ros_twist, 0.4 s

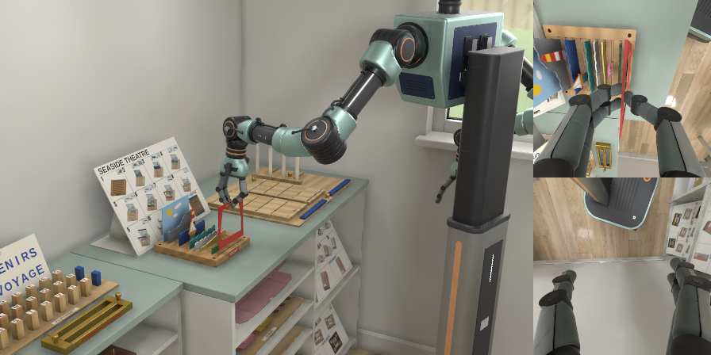R 94 -254 70, 0 0 -100, 94 34 0, 126, tips 0 -75 146, 12 74 147, -12 74 147. L 428 510 172, 7 9 -99, -95 -31 -10, 0, tips 0 9 144, 12 -5 146, -12 -5 146. Base. Camera -988 1709 882, 69 -65 -32, -69 -72 0

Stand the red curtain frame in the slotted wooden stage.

right_twist: {linear: {x: 0.000, y: -0.001, z: 0.000}, angular: {x: 0.00, y: 0.00, z: 0.00}}
right_gripper: {position: 0.126}
right_thumb: {thumb_x: 0.000, thumb_y: 0.000, thumb_z: 0.000}
right_index: {index_x: 0.000, index_y: 0.000, index_z: 0.000}
right_middle: {middle_x: 0.000, middle_y: 0.000, middle_z: 0.000}
left_twist: {linear: {x: 0.000, y: -0.001, z: -0.007}, angular: {x: 0.01, y: 0.00, z: -0.01}}
left_gripper: {position: 0.000}
left_thumb: {thumb_x: 0.000, thumb_y: 0.000, thumb_z: 0.000}
left_index: {index_x: 0.000, index_y: 0.000, index_z: 0.000}
left_middle: {middle_x: 0.000, middle_y: 0.000, middle_z: 0.000}
cmd_vel: {linear: {x: 0.000, y: 0.000}, angular: {z: 0.000}}
